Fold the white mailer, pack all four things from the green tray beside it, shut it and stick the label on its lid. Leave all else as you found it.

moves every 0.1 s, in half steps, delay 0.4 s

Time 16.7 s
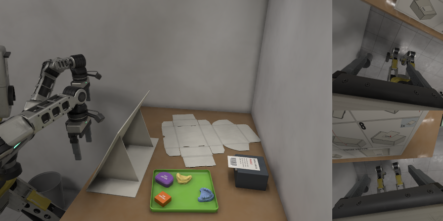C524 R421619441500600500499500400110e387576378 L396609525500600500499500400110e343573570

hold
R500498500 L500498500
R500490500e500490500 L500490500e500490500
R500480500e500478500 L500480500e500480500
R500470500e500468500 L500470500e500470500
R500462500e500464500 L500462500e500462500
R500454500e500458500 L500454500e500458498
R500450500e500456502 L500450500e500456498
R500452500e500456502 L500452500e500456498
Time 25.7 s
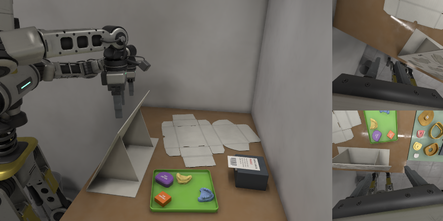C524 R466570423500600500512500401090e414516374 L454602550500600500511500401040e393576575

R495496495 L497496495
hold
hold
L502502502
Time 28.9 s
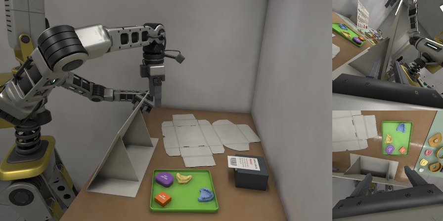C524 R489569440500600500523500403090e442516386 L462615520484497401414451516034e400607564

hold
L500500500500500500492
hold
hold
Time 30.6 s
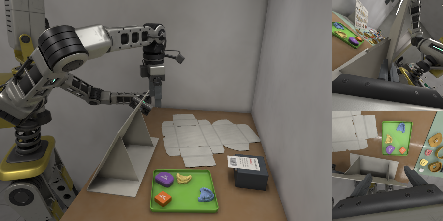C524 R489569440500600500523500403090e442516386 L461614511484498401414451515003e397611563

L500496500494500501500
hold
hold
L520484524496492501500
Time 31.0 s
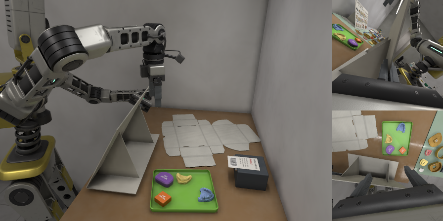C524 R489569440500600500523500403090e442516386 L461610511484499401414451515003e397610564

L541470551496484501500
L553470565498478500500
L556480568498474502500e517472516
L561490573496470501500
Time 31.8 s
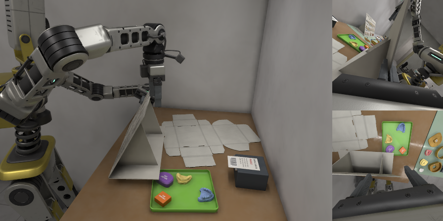C524 R489569440500600500523500403090e442516386 L471604523499497400413451502003e400605566

R534568568505486487500 L566496580496456499500
R543586584505482485500 L565502577496452499500
R545586586507482485500e537532560 L561502575496450499500
R543586586509482485500e535534562 L556504570496450499500
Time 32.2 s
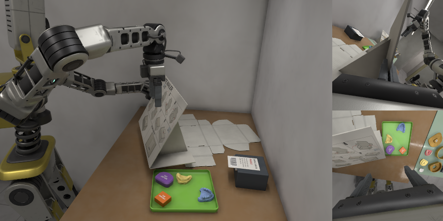C524 R489570441500600500523500403090e442516386 L485604540526497404416451478003e404600568

R543584584507482483500 L552504567498448500500
R545586584507482483500 L547508564498448500500e472520507
R543586584507482485500 L542508559498450498500
R540586581507484485500 L537510552498452498500
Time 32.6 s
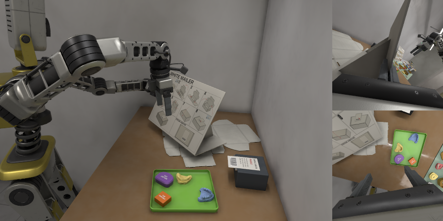C524 R497586457509599504534501406090e450523397 L500605558559497419429451450003e403599569

R534586576507486487500e514556566 L532508547496454497500
R524586564506490491500 L525506541496458497500
R518588556503492493500 L520502534498464498500
R509590547503496494500e506578544 L510500520498478498500
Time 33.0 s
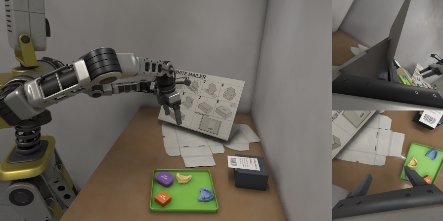C524 R507605475519598511547501412090e457533411 L511607572586498449455451426003e398603570

R503588539
R500588533 L498496498501502496500
R498582530 L498494498501502494500
R499550518500500498500
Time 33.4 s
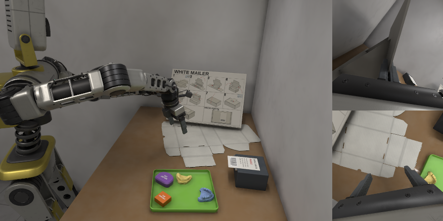C524 R512624489524596516554500416090e460547425 L517609582598498481482450415003e395607568

R499516506
L498496500501500496500
hold
hold
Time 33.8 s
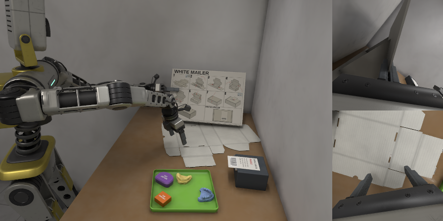C524 R512643497525595517554500416090e459564434 L517609582599498483484450415003e395608568

hold
hold
L500496498
R500498500 L500494498
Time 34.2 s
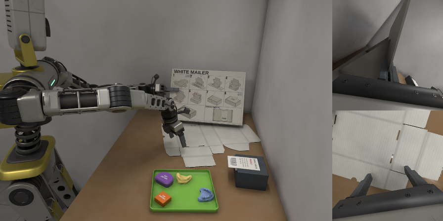C524 R512645498526595517554500416090e458565435 L517609582599497483484451414003e395608567

L498494498
hold
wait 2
R500522500
R502542500
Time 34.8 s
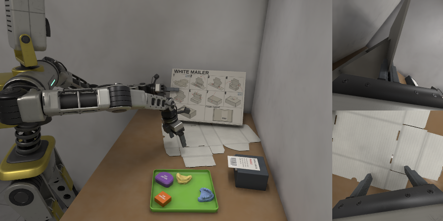C524 R512645498526595517554500416090e458565435 L517609582599497483484451414003e395608567

R502540500
R498524500
R484512501
R467506502500502500500
R441506501500504502500e511478476
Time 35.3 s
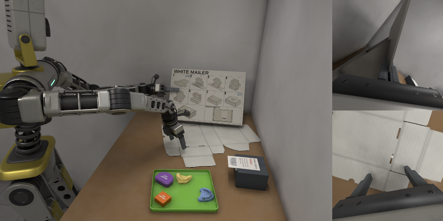C524 R512650498526595517554500416090e458569436 L517609582599497483484451414003e395608568

R418506503500506502500e512478472
R400506503500508502500e508472479
R387506503500508502500e504468489
R384506502500508502500e503486494
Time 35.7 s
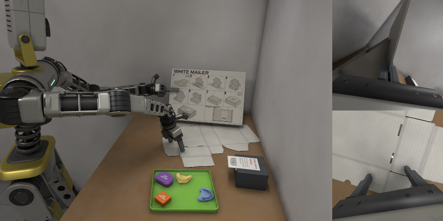C524 R510652498527595517554500416090e458569436 L517609582599497483484451414003e395608568

R387506503500510502500e500494500
R385506503500510502500
R385506505500508502500
R391504504499508504500
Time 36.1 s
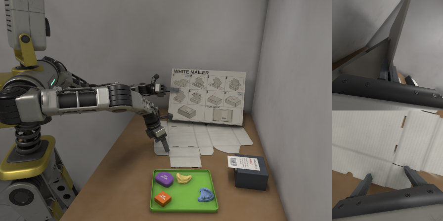C524 R490652499528595516549500413090e460562431 L517609582599497483484451414003e395608567

R400504503501508504500e490502529
R416504504502508502500e490502529
R432504503502506502500e489504526
R459504502e495506513
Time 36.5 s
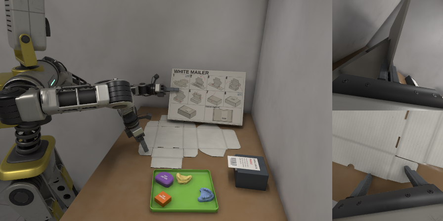C524 R467652500529595513544499410090e459560433 L517609582599497483484451414003e395608567

hold
hold
hold
R524482504500508508495
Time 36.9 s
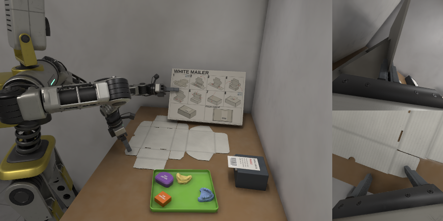C524 R449652500530595512539499408090e457560439 L517609582599497483484451414003e395608567

R549462509499516514488
R579468515497522518500 L500496498
R592490518496526522492
R598500521495528526500
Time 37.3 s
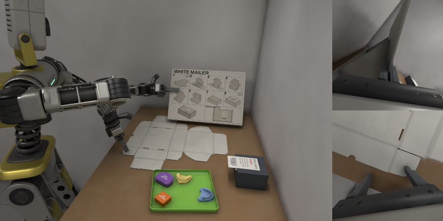C524 R447652500528595511538500408090e457560440 L517609582599497483484451414003e395608567

R596502520496528524494
R584508518496524520500
R573514514497522518500
R547522509498514512500
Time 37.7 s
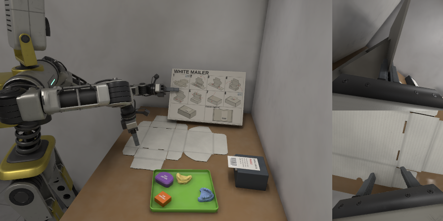C524 R464648504515599505521501402070e458561436 L517609582599497483484451414003e395608567

R518530503
R495524503
R482510507
R468504510500498498500e504486501
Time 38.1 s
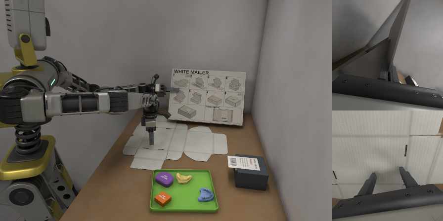C524 R481650507500600500504500400064e454571443 L517609582599497483484451414003e395608567

R453504513500496500500e504488501
R445504510500496500500e505490495
R444504504500496500500
R451504489500496500500
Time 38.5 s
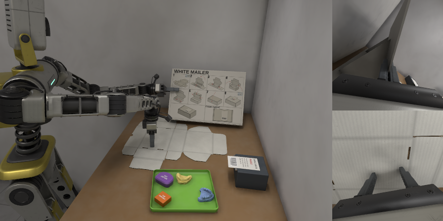C524 R480653508500600500503500400064e452575446 L517609582599497483484451414003e395608567

R459504472500496502500
R472504456
R483504448500498500500
R488504445
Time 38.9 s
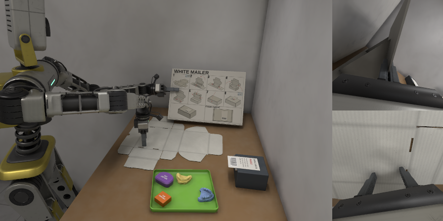C524 R469653510501600500506500400064e453571445 L517609582599497483484451414003e395608567

R492504446e516486456
R496504455500498500500e512486459
R497504463e508488467
R500504478
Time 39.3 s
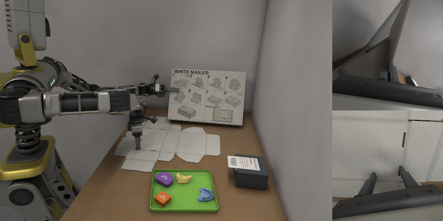C524 R463653501500600500508500400064e457569437 L517609582599497483484451414003e395608567

hold
hold
R487504493 L512510500
R472504488 L522524500
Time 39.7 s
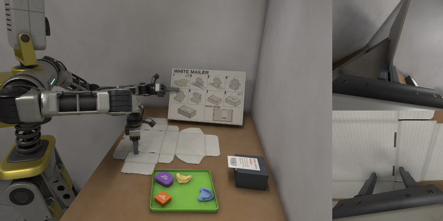C524 R462653493500600500509500400064e460566429 L517608582599497483484451414003e395608567

R463504483 L517528497
R459504478 L504522499500500500523
R464504477 L498512500
R470504478 L496506499500500498520
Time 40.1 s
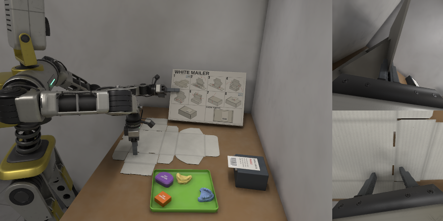C524 R460653491500600500509500400064e460565428 L519611582598497483484451414003e396608566

R483504484 L481504504
R495498493 L460502509
R503472496 L428502515e416524535
R511444496500502500487 L408508511501500504495
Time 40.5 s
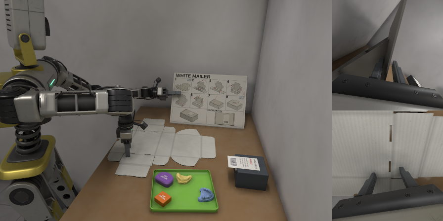C524 R452653487501600500509500400064e461564425 L520614582598497483484451414028e400608563

R528450483500506498500e503460474 L428526484512506525500e436510524
R544472470500508498487 L460544456520512545494e448442568
R554490463500508498500 L478558443524514555500e475406587
R554498463500508498500 L477564451525514560500e499404571
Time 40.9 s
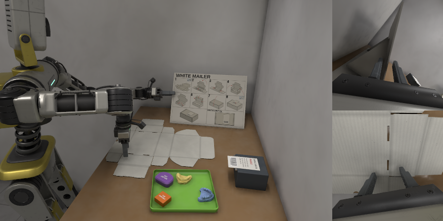C524 R451649485500600500509500400063e461562423 L508615584599497483484451414028e390612567

R554498463501510496488 L484552456525514560495e530430534
R559502458499510496500 L496548455528514564500
R564502455499510496488 L505546454530514567496
R564500453500512498500 L509544455532516569500
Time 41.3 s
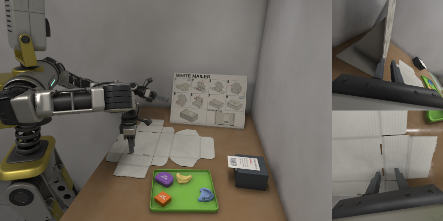C524 R461644479502600500504500400039e462557415 L500625575592531477490460409018e377603579

R564502455501512496492e498500469 L509542455532516569500
R561504457499510496500e497500473 L507538454530516567500
R557508460499508496495e498504479 L504538458528516564493
R540522471500506498500e500514490 L502542466524512554500
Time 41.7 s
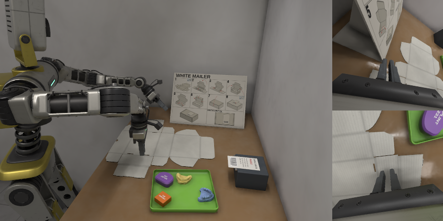C524 R474644470504600500496500400015e462557407 L499635565564574479495477403007e389592582

R526536483500504498500e500518498 L501548476517508538500
R512542492 L498552489510504522500
R502540498 L498548498
R500524502 L500528502500500500500
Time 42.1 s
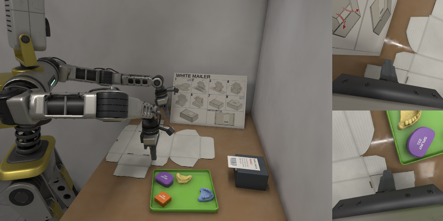C524 R486645461507600499489500401000e461557401 L501643556520598493490495401000e415586566

hold
hold
L500502500
hold
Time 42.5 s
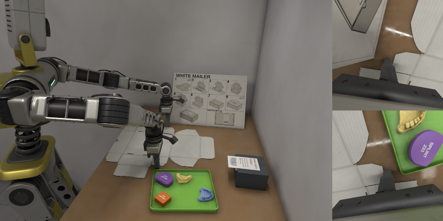C524 R488654459507600499487500401000e462562401 L501653554506600499487500401000e427584549

R500502502500502500500 L500500498
R495500505 L500498492500502500500
R490498510500502500500 L499496484500504500500
R492498511500502500500 L498498487
hold
R501492506
